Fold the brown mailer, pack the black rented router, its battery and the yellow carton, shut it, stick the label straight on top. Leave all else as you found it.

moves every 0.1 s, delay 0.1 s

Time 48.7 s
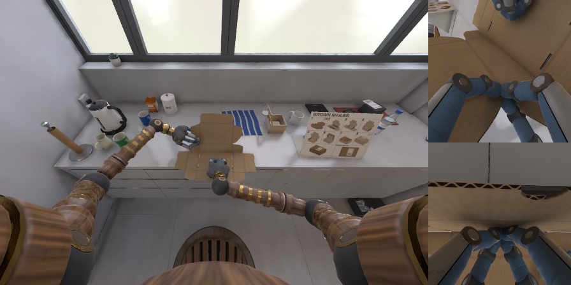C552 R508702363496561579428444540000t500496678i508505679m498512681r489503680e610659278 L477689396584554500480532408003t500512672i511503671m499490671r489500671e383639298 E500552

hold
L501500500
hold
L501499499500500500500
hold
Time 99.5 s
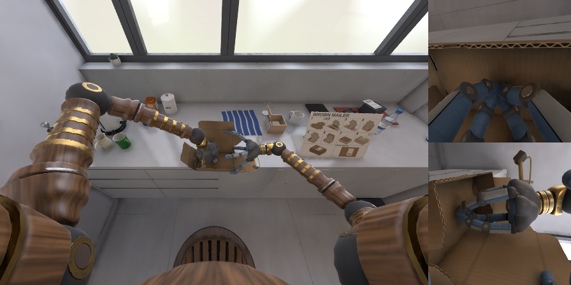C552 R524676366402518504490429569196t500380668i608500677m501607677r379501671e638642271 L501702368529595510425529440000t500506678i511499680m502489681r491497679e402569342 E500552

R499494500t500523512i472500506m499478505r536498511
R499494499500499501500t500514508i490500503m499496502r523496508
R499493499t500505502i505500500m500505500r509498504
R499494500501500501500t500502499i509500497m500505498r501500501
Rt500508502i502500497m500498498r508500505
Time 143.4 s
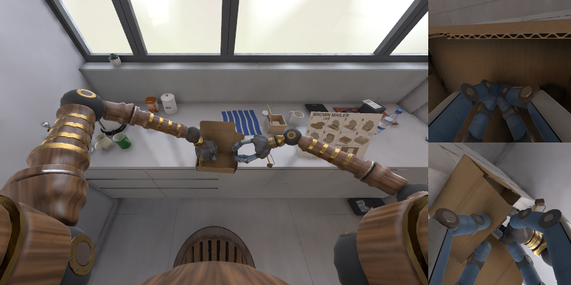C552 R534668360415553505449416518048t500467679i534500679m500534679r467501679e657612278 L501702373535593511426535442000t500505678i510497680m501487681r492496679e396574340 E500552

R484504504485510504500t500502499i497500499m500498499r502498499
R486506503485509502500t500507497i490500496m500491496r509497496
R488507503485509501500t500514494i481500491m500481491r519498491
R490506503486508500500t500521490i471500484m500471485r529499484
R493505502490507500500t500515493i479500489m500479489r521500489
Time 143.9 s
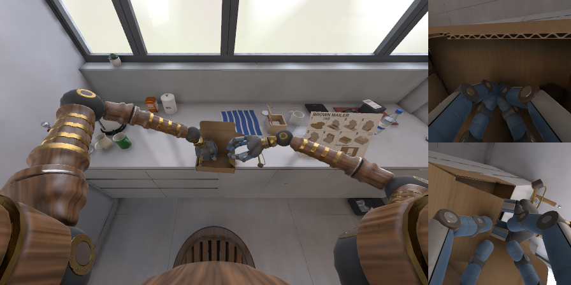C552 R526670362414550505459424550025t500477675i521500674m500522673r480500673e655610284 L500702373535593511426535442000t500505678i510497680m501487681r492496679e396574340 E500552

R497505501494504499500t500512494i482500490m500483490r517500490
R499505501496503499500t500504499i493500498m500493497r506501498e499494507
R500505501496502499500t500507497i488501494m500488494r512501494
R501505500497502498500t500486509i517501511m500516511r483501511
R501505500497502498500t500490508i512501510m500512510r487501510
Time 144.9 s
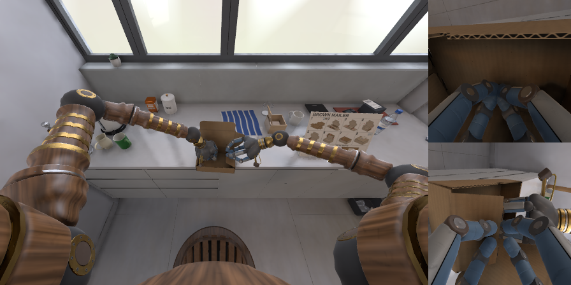C552 R526675363417556505461436567019t500483678i519500679m500521679r481500679e655605289 L501702373535593511426535442000t500505678i510497680m501487681r492496679e396574340 E500552

R501505501497502498500t500503501i494500499m500494499r505500500
R501505501497503498500t500503501i494500500m500495500
R501505501497503497500t500503501m500495500r504499500
R504506500497502495500t500503501i495500500m500495500r504499500
R509508499498500491500t500504500i493500499m500494499r505499500e499470519
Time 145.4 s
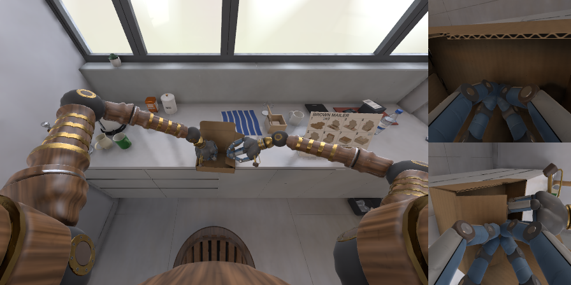C552 R528678363421560505462443573005t500489679i512501680m500513679r487501679e655600293 L501702373535593511426535442000t500505678i510497680m501487681r492496679e396574340 E500552

R512508499499500488500t500504500m500494499r505499500
R512508500499500487500t500504500m500493499r506499500
R511508499499500488500t500506497i489499494m500490495r508499496
R509508499499500488500t500516490i473499483m500475484r523499485
R505508499499500487500t500526482i460499471m499462471r535498473
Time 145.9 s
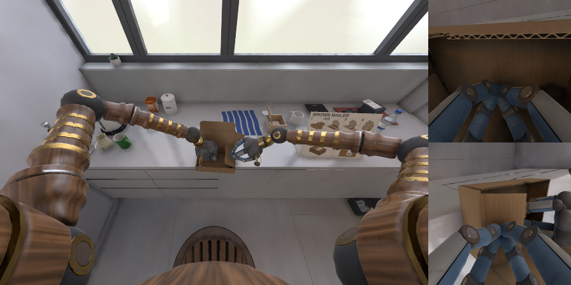C552 R535683363434575504452453574002t500491680i511501681m501512681r490502680e653579304 L501702373535593511426535442000t500505678i510497680m501487681r492496679e396574340 E500552

R498507500499500484500t500528480i458499467m500459468r539499469e468448544
R495507500498500482500t500527481i459499468m500460469r538499470e459447547
R493508500498499481500e458463541
R495509500499499485500e468485528
R497510500500500492500e484498514
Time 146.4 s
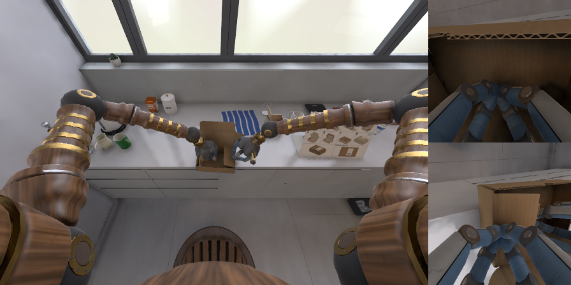C552 R535685363459591502440471574000t500493679i510501680m500511680r491502679e637557323 L501702373536593511426535442000t500505678i510497680m501487681r492496679e397574340 E500552

hold
hold
hold
L501509500t500478484i463503471m499539471r536504472
L501505500t500487491i475503483m499527482r524504484
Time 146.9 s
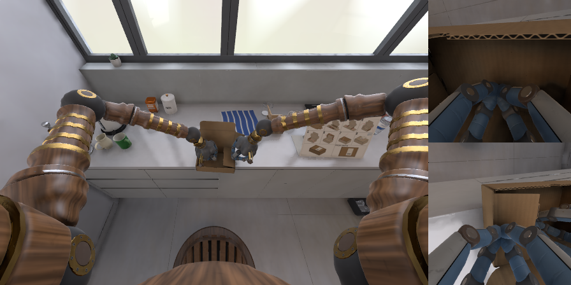C552 R535685363462593503439473575000t500493679i510502680m500511680r491502679e635556324 L501702373535593511426535442000t500505678i510497680m501487681r492496679e397574340 E500552

L501501500t500504499i496503495m499506495r502504496
L501496499499500499500t500509501i505503499m499498498r494504499
L503486496498500494500t500508501m499497499e490493496
L506475495496500490500t500503501i501501500m499499500r498501500e482493492
L508470493494500487500e477502488
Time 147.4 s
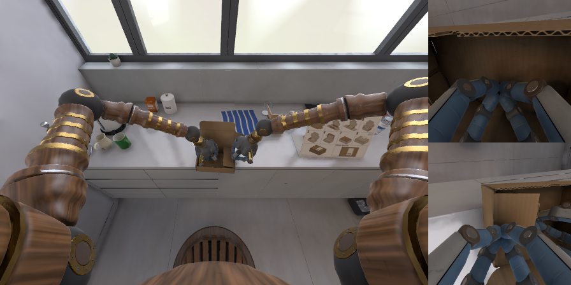C552 R535684362462593502439473575000t500493679i510502680m501511680r491502678e635555323 L502697371540591509428538441009t500514679i514500679m500486679r486500678e392571337 E500552

L509469492493500484500t500498500i497500500m500503500r502500500e471513483
L511469492493499482500t500496498i494500497m500506497r505500497e467525478
L511468492493499482500t500497500i497500500m500503500r502500500e468535475
L512468491493500482500t500495500i494500500m500505500r504500500e471542473
L515471491494500483500i495500500e479545475
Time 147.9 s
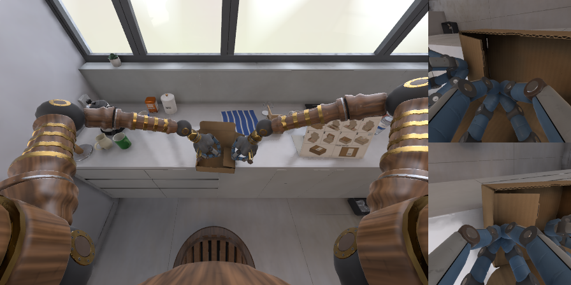C552 R535684362462593502439473575000t500493679i510502680m501511680r491502678e635556323 L509679367565576499442549435005t500512679i512500679m500488679r487500679e377583326 E500552

L522481494495500487500t500494499i493500499m500507499r506500500e495534488
L527493496497500493500t500495498i493500497m500506497r505500498
L523508497499501497500t500493496i490500495m500509495r508500496
L514518498t500492496i489500494m500510494r508500495
L505524499i490500495m500510495
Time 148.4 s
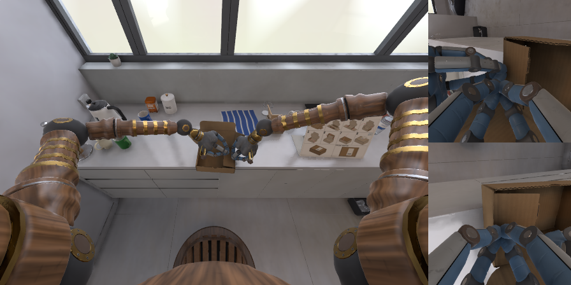C552 R535684362462593502439473575000t500493678i510502680m501511680r491502678e635556323 L521676364576565494450553432002t500510680i511500681m500489681r489500680e379595325 E500552

L500526499e506519497
L498528499500499500500t500494496e505519496
R500509500500500501500 L498528499i491500495m500509495e505520495
R503508500500500508500 L501527499t500486492i479500488m500521488r519501489e507520496
R506507500501500515500 L504525499t500477485i466501476m500534476r531501478e509518498
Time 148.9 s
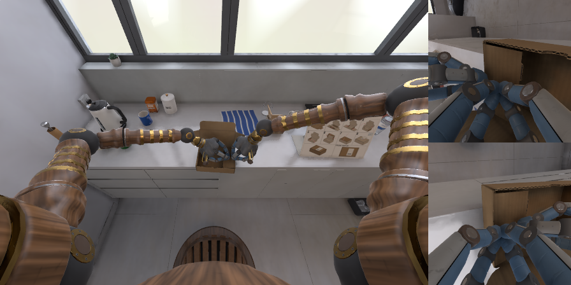C552 R535685362461592502439472575000t500493678i510501680m501511680r491502678e639559320 L521690364576564495450554432002t500510680i511499681m500489681r489499680e382606323 E500552

R509507500502500517500 L507523498t500471480i458501467m500542467r539501469e511517500
R509506500502500517500 L509520498m500541468r538501470e513515501
R507506499501501516500 L511515499e514511503
R504505499501501515500r537498471 L513510498e514507505
R501504498501500512500 L512506498e513504506
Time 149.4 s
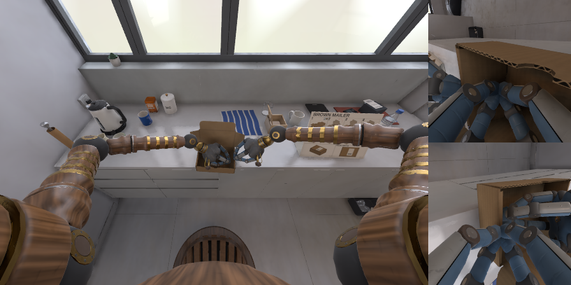C552 R539686362436576504451455574000t500493679i510501680m500511680r491502679e655585298 L524700364576564495450554432000t500508679i509499680m500491680r490500679e387612322 E500552

R497505498501500508500t500523485i462499475m500465475r533498476 L513505497
Rt500519488i467499481m500470480r528498482 L514505497i460500469
R492504499t500518489i471499480m500472481r525498483 L516505497m501539469
R492504499500499502500t500519488i470499478m500471480r527498482 L518505497t500477485i468500476m500532476r531500477
Ri469499476m500470479r528499481 L519505496t500484490i476499484m500524484r523501485
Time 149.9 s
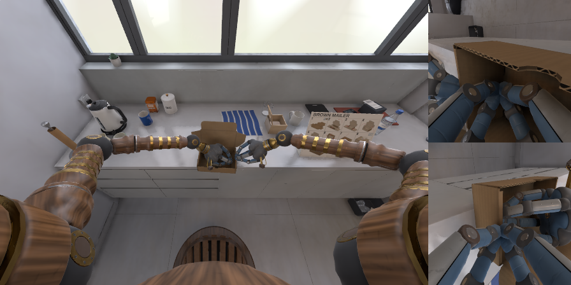C552 R541686363429570505455449574000t500492679i510501681m500511680r491501679e658593293 L528700365576564495450554432000t500509679i509500680m499491680r490500679e390612325 E500552

R492504498500500501500t500521486i467499476m500469478r529499480 L519505496t500490494i485499491m499515491r514501492
Ri466499476m499468477r530499479 L518505496t500496497i494498497m499505496r505502497
R493504498t500522485i465499475m499467476r530498478 L514502497t500496497i495497497m500505497r504502497
R492504498500499500500t500523485i464499474m499466475r531498477 Lt500486491i482497488m500518488r518501488
R490504498499499494500t500524484i463499473m499465474r532498476 Lt500476485i469497478m501531478r531500478
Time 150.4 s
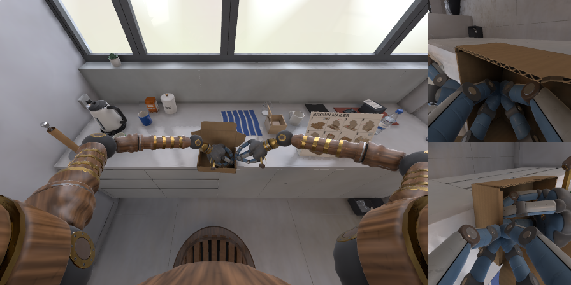C552 R541686363429570505455449573000t500492679i510501681m501511680r491502679e657592293 L531701364576565495450553432001t500511680i509501679m498491679r489502679e392611326 E500552

R488504498498500487500i463499472m499464474r533498476 Lt500471481i462497471m501537471r538500471
R487504498498500484500t500523485i462499476m499466476r532498478e472445553 L511502497i462498471m501537471
R487505498499500484500t500519488i468499481m499471481r526498482e466447551 Lt500471480m501537471r537499471
R487507498499499485500t500515491i474499486m500477486r521499487e461457547 L509502498
R488510498499499487500t500512493i480499488m500481489r517499490e460468541 L508501498
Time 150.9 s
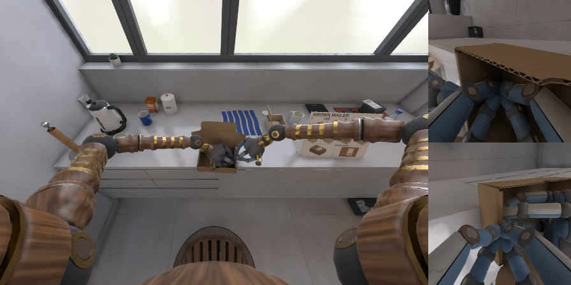C552 R539685363449586504444463574000t500491679i509501681m500511680r490501679e645563315 L531701364576565495450553432000t500510679i508501679m498492678r490502679e393612326 E500552

R489513498499500487500t500513492i480499486m501479487r519499489e466486532 L506501498t500471481i462499471m502538471r538499472
R489514498499500488500t500514492i477499484m500478486r519498488e475502523 L504501498
R491515498499500493500i476499484m500477486r521499488e484510515 L503501498
Rt500516491i475499484m500476485r522499487 L502501498i461500470r538499471
Rt500516490i472499484m500475484r523499486
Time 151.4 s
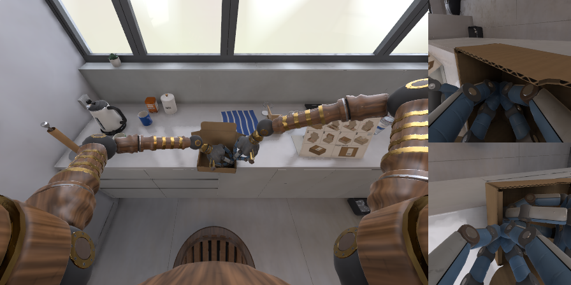C552 R538685363466594504439475575000t500492679i510501681m500511680r490501679e636556323 L530701364576565495450554432000t500509680i508500679m499491679r490500679e391612326 E500552

Rt500517490i470499483m500474483r524499485
Rt500518489i469499482m500473482r525499484 Lm501539469
Rt500519488i470499479m500471481r526499483
R493515498499499500500i470499477m500470480r527499482 L502501499
Rt500520487i469499476m500469479r528499481 L501501499i462500470m501539470r537500471
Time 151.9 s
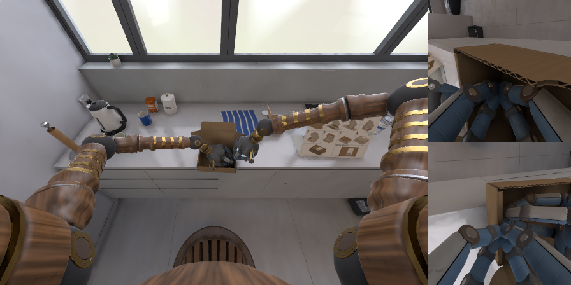C552 R538685363466594503439475575000t500492679i509501682m500511680r490501679e635556323 L530701364576565495450554432000t500509680i508500679m499491680r490500679e391612326 E500552

Rt500521487i466499477m500468478r529499480 L496498499t500479486i470500478m501530478r529500479
Ri465499478 L490495499t500491494i487500491m501513491r513500492e493495498
R493509498t500515491i473499484m499476484r522499486 L487493501502499502500t500505499i505500499m501496499r497499499
R495503497t500505496i488499492m499488493r510499494 L486494501504499505500t500501499i501500499m501499499r500499499
R496498497t500494499i504499496m499503498r495498499 L488496500505498509500t500505499i506500499m501495499r495500499e503461518
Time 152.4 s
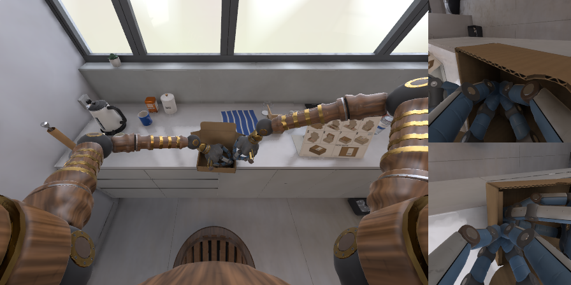C552 R537685363466594503438476575000t500492679i510501682m500512680r490502679e635556323 L525699364574567498449554433006t500513679i512500679m500487679r487500679e388604327 E500552

R497493497t500493500i505499497m500504499r494498500 L490496500506497511500t500505500i505500500m500495500r495500500e510457521
R500489497t500497500i502500498m500502499r498499500 L492496498507498511500e510466516
R504487497t500495501i505500500m500505500r495500501 L494497497507498511500t500505500i505500500m500495500r495500500e507485508
R505487497500501499500t500499500i502500500m500501500r499500500 L495498499508497511500t500501500i502500500m500498500r498500500e504503501
R508485498499502498500t500494500i507500500m500506500r494500500 L494499501509496513500t500504500i505500500m500495500r495500500e503509499
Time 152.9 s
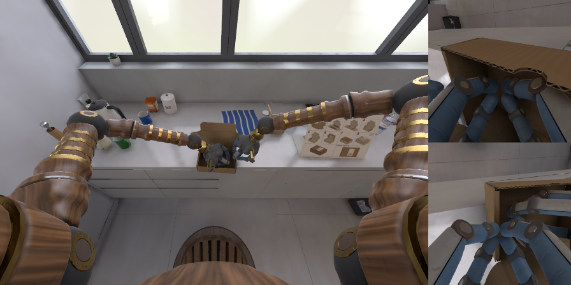C552 R538680361466594503438476575011t500485679i515500679m500515679r485500679e637551320 L521698364560579509442551437017t500519679i517500679m500482679r482500679e391591333 E500552

R512482498499502497500t500499500i501500500m500501500r499500500 L492500501509496514500t500501500i502500500m500498500r498500500
R515480497500502497500t500494500i506500500m500506500r494500500 L492500501510496515500t500505500i505500500m500495500r495500500
R516480497500502496500t500499500i501500500m500502500r498500500e502480493 L492499501510495515500t500501500i502500500m500498500r498500500
R516480497499502496500t500494500i507500500m500507500r493500500e503480492 L493499501510495515500t500505500i505500500m500495500r495500500
R515480497499503497500t500499500i502500500m500502500r498500500e506488490 L492501501510496516500t500502500i502500500m500498500r498500500
